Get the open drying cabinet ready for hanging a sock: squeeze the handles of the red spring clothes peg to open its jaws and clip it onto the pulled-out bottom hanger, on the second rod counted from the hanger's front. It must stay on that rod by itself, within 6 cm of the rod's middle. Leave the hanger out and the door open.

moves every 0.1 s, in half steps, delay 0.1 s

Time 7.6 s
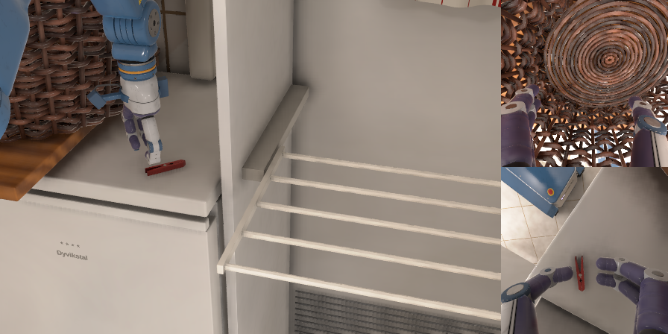C532 R455651501499600500459500591030t500476629i512523631m488523631e441530445 L368606545500600500595500470126t500575645i512426647m488426647e344516468

hold
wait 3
R496496496
hold
hold
hold
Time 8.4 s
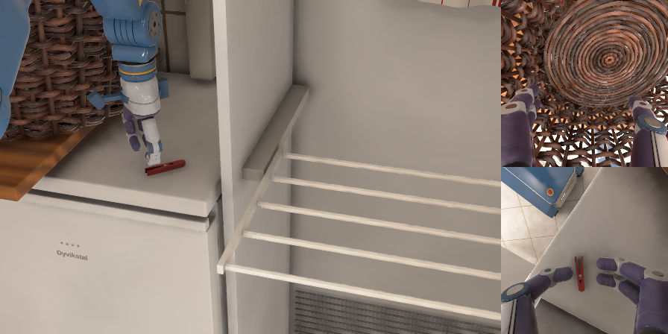C532 R455651501499600500460500592030t500476629i512523631m488523631e440530445 L368606545500600500595500470126t500575645i512426647m488426647e344516468

R502508492500498500500
R507518488500496500500
R509524486502496500500
R507526488
R503524490500498498500
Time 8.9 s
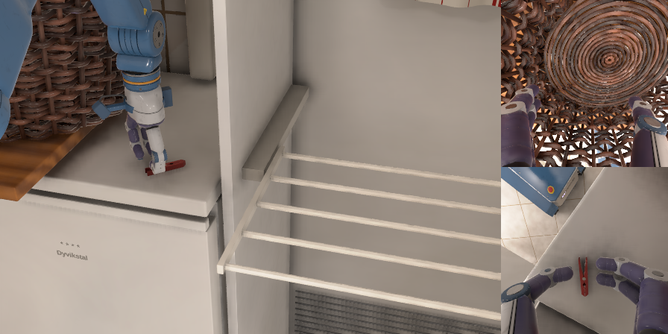C532 R457656499499600500458499591030t500476629i512523631m488523631e443532446 L369606545500600500595500470126t500575645i512426647m488426647e344516468

R500518494
R498516496
R496510496
R496504496
hold
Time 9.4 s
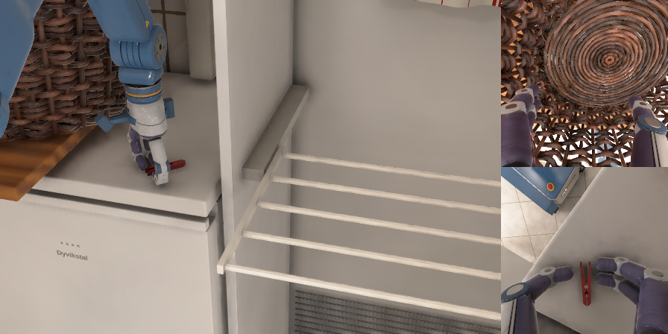C532 R457659499501600500457500590029t500477629i512522630m488522630e443535447 L368606545500600500595500470126t500575645i512426647m488426647e344516468

hold
Rt500503501i500496501m500495501
hold
Rt500503500i500496500
Rt500503500i500495500m500495500
Rt500503500i500495500m500495500
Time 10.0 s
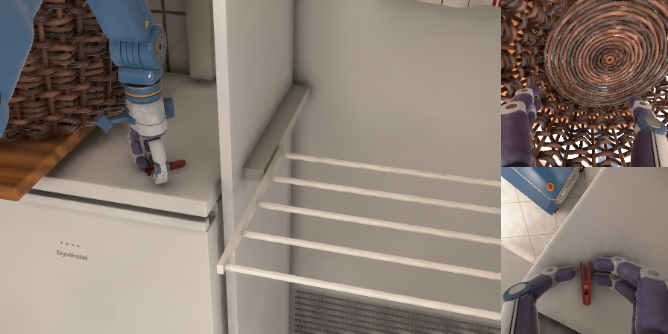C532 R457659499501600500457500590022t500479629i512518630m488518631e443535447 L368606545500600500595500470126t500575645i512426647m488426647e344516468

Rt500503500m500495500
Rt500503500i500496500m500495500
Rt500503501i500496501m500495501
Rt500504501i500496501
Rt500499501i500496501m500501501
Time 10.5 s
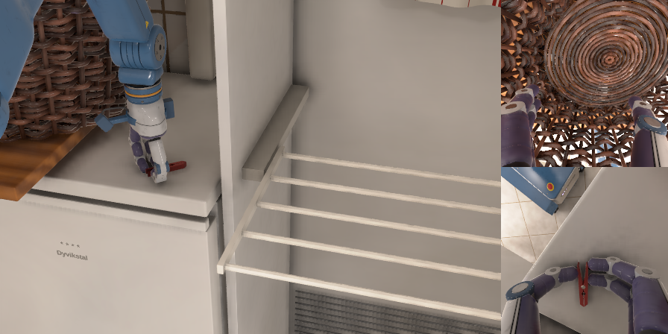C532 R457659499501600500457500590012t500483629i512512630m488511630e443535447 L368606545500600500595500470126t500575645i512426647m488426647e344516468

Rt500502499i500499499m500498499
Rt500507496i500495497m500494497
Rt500512493i500492495m500490494
Rt500512493i500491495
Rt500512493i500490495m500489494
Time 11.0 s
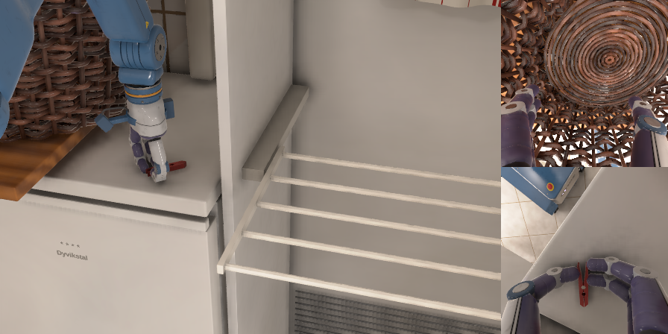C532 R457659499501600500457500590008t500486628i512510629m488510629e443535447 L368606545500600500595500470126t500575645i512426647m488426647e344516468

Rt500511494i500491496m500489495
Rt500511494
hold
hold
hold
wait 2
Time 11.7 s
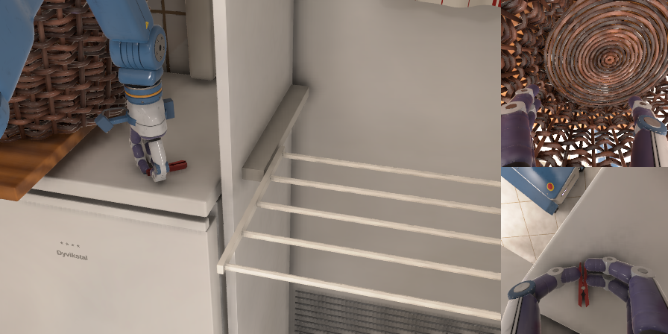C532 R457659499501600500457500590006t500486628i512509629m488509629e443535447 L368606545500600500595500470126t500575645i512426647m488426647e344516468

hold
hold
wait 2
R498482496500500502500
R500464492498498502500
R509460472490482497500
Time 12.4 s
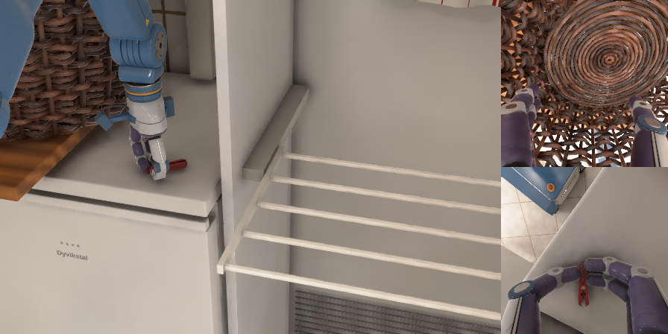C532 R457657499500600500457500590005t500486628i512508629m488509630e443534446 L368606545500600500595500470126t500575645i512426647m488426647e344516468

R519468449482462495500
R524474435478450495500
R528476431474446495500
R530478433472446497500
R532480434472446498500
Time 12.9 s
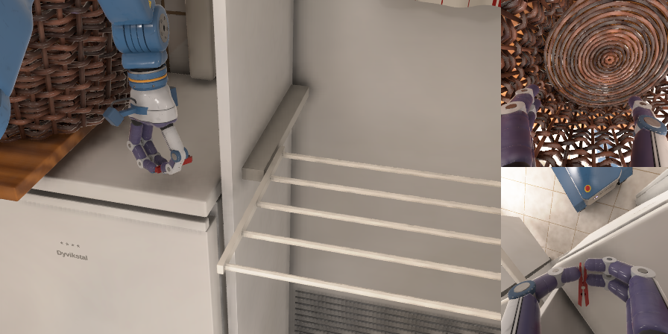C532 R465649483508598481423518561005t500486628i512508629m488509630e444526442 L368606545500600500595500470126t500575645i512426647m488426647e344516468

R533482436470446498500
R537482438468446496500
R541484440466448496500
R547484444464450494500
R551484451464450492500
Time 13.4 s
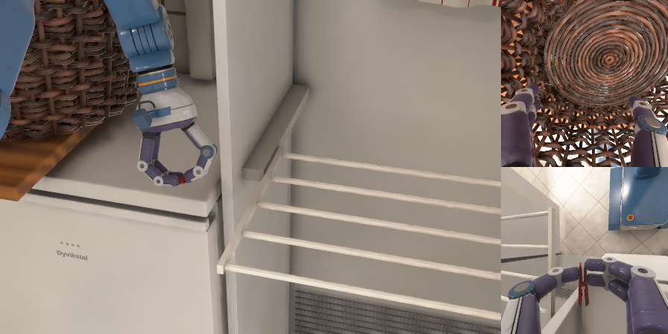C532 R476645467524589461405531510005t500486628i512508629m488509630e447525441 L368606545500600500595500470126t500575645i512426647m488426647e344516468

R556484455464452490500
R562484459464450490500
R566486463465450488500
R566486467465452488500
R570486470463452488500
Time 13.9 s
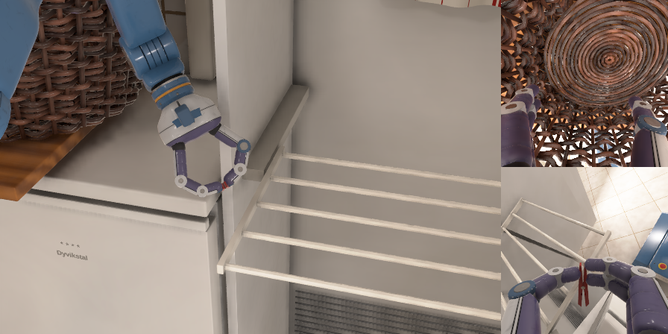C532 R493641457551571452415532458005t500486628i512508629m488509630e450527442 L368606545500600500595500470126t500575645i512426647m488426647e344516468

R570486474461454486500
R569488476459454486500
R569488478459456486500
R569490478457460486500
R573490480455462486500
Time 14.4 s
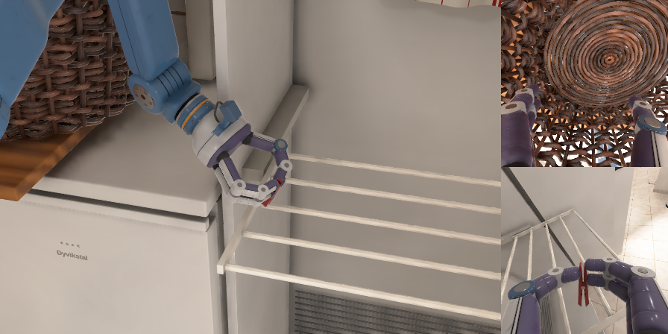C532 R513637451577546456444515419005t500486628i512508629m488509630e457534443 L368606545500600500595500470126t500575645i512426647m488426647e344516468

R575492482451462487500
R577494484449466487500
R579496486449470487500
R583500486449476485500
R585504487451480485500
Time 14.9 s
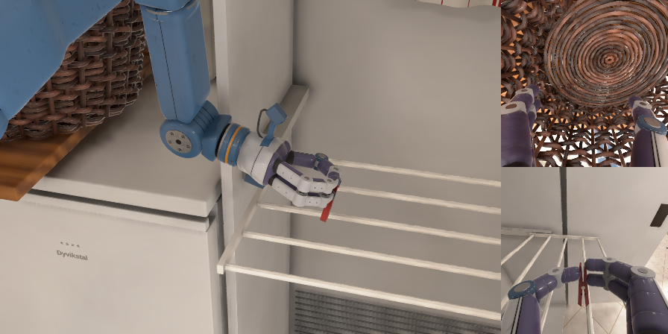C532 R532635449591521465468482407005t500486628i512508629m488509630e468543441 L368606545500600500595500470126t500575645i512426647m488426647e344516468

R579508488457486486500
R563512489467492486500
R535518488480496491500
R511520485
R499510488
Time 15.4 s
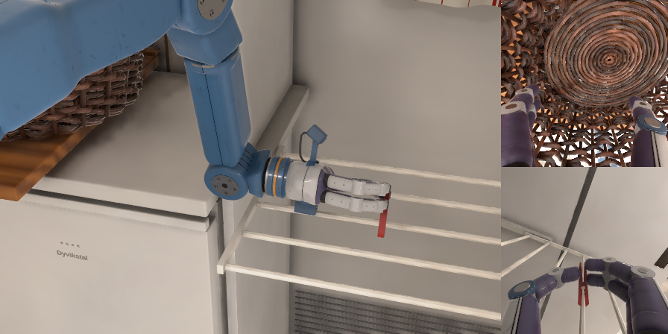C532 R548639447595502469473457414005t500486628i512508629m488509630e479560438 L369606545500600500595500470126t500575645i512426647m488426647e344516468

Rt500511493i500493497m500489494
R498498496
hold
R500500496
R498506492
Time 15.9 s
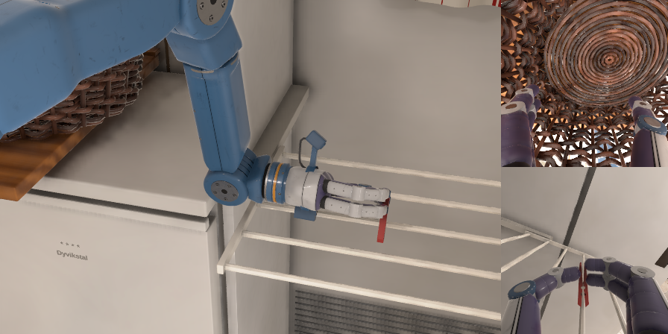C532 R548640447595502469473457414005t500486628i512508630m488509630e479561438 L368606545500600500595500470126t500575645i512426647m488426647e344516468

R499514490
R499516490500498500500
R499514490
R498510492
R498506492
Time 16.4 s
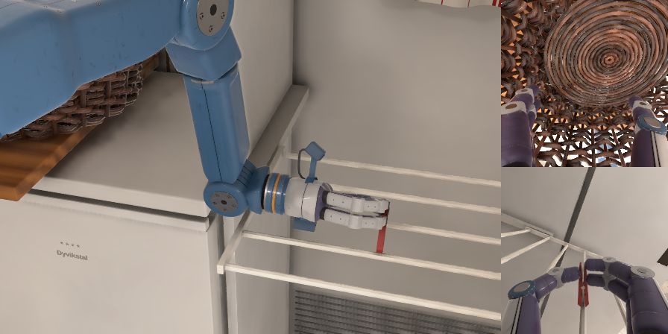C532 R548644445595502470474457414005t500487628i512508629m488509630e478565438 L368606545500600500595500470126t500575645i512426647m488426647e344516468

R496506492
R499508490t500513493i500492496m500487493
hold
hold
hold
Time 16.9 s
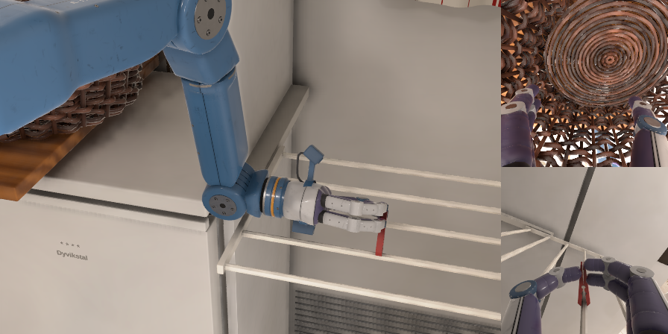C532 R547645445596502470474457413004t500488629i512508630m488509630e478565438 L368606545500600500595500470126t500575645i512426647m488426647e344516468

R500502492502500500500t500511493i500493496m500488493
R498500492504500500500t500509494i500495497m500489494
Rt500507496i500496498m500490495
R500498494i500497499m500491495
Rt500506496
Rt500505497i500498499m500492496
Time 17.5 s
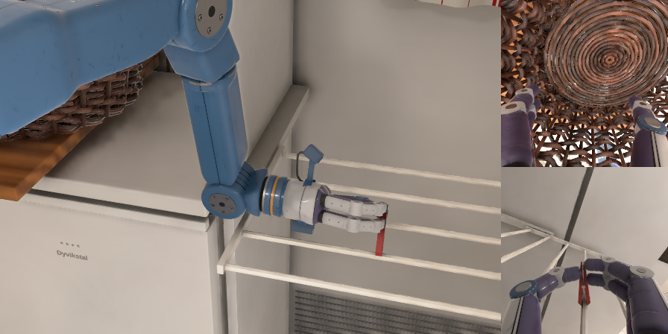C532 R547645445596503471474459413004t500487629i512508630m488509631e478565438 L368606545500600500595500470126t500575645i512426647m488426647e344517468

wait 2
Rt500503498i500499500m500494497
R500498496t500502499i500500501
Ri500501501m500495498
Rt500501500m500496498
hold
Rm500497498
Rt500501499i500500499m500498499
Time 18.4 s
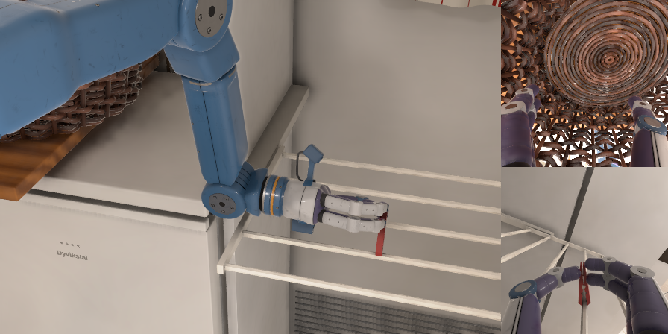C532 R547645445596503471474459413006t500486630i512509631m488509631e478565438 L368606545500600500595500470126t500575645i512426647m488426647e344516468

Rt500501500i500500499m500499500
Rt500499500i500501500m500501500
Rt500497500i500503501m500503500
Rt500497500i500504501
hold
Rt500501500i500503500m500503500
Rm500502500
hold
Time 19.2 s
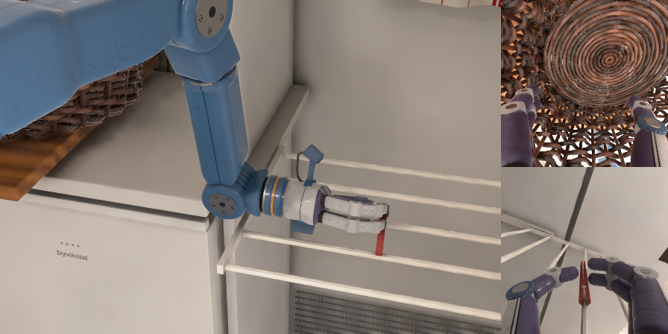C532 R547645445596503471474459413012t500485630i512514631m488514631e478565438 L368606545500600500595500470126t500575645i512426647m488426647e344516468

hold
R500498496
hold
hold
hold
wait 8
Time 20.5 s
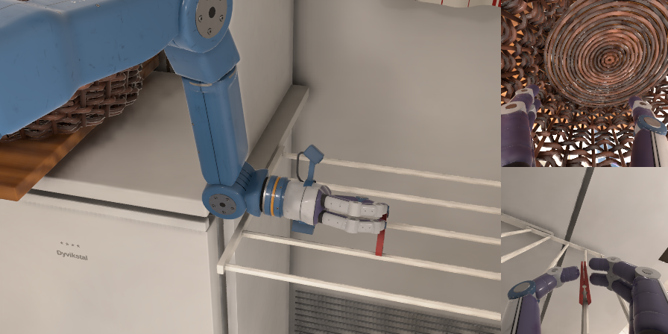C532 R547645446596503471474459413012t500485630i512514631m488514631e478565438 L368606545500600500595500470126t500575645i512426647m488426647e344516468

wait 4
Rt500489500i500511499m500511499
Rt500480503i500519503m500519503
Ri500519503m500519503
hold
hold
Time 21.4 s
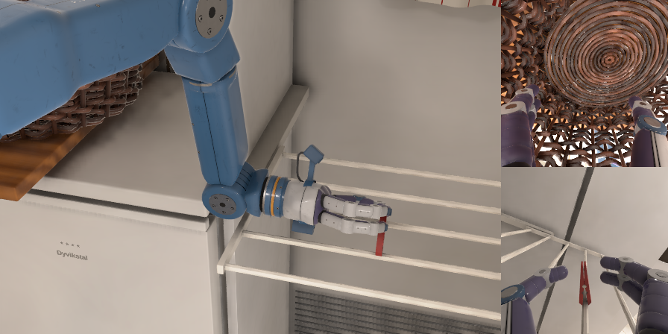C532 R547645445596503471474459413049t500466633i512532634m488532634e478565438 L368606545500600500595500470126t500575645i512426647m488426647e344516468

hold
R500494496
R500488498
R502480500
R504470506
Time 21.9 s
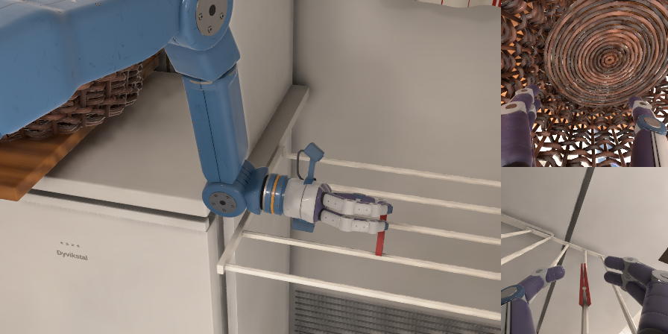C532 R547643446596503471474459413052t500465633i512534634m488534634e478563438 L368606545500600500595500470126t500575645i512426647m488426647e344516468

R498460504
R490454495
R479442485
R465430474
R458424468
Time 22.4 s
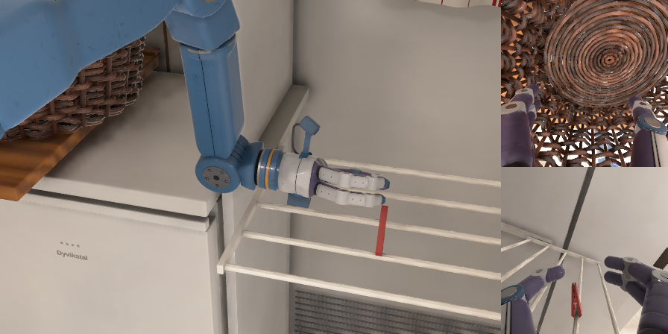C532 R543630445596503471475459412052t500465633i512534634m488534634e479549436 L369606545500600500595500470126t500575645i512426647m488426647e344517468

R458424466
R466436470
R475454477
R487472485
R494488492
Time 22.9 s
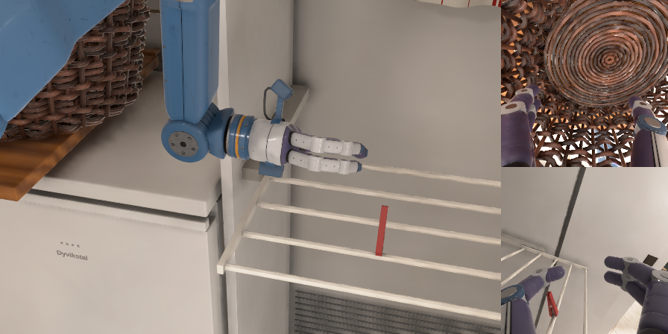C532 R535616439596503471475459412052t500465633i512534634m488534634e478535432 L368606545500600500595500470126t500575645i512426647m488426647e344517468

hold
hold
hold
hold
hold
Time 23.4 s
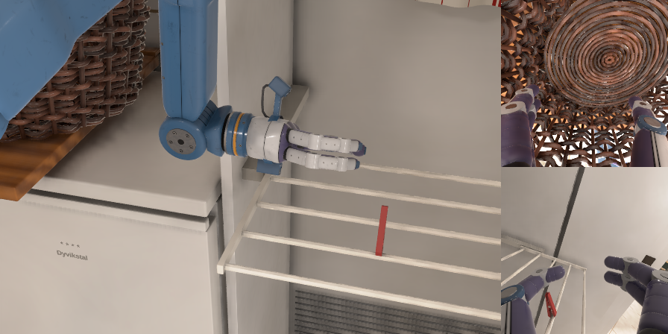C532 R535615439596503471474459413052t500465633i512534634m488534634e478534432 L368606545500600500595500470126t500575645i512426647m488426647e344516468

hold
hold
hold
hold
hold
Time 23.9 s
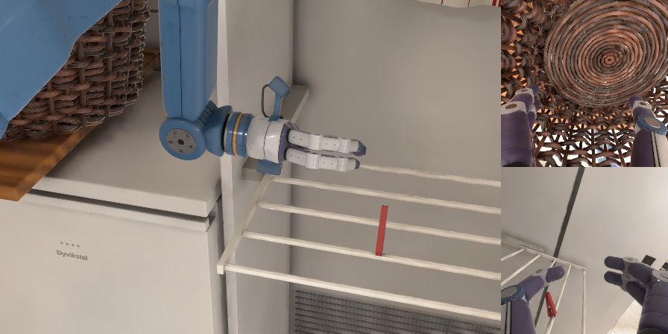C532 R535615439596503471474459413052t500465633i512534634m488534634e478534432 L368606545500600500595500470126t500575645i512426647m488426647e344516468

done
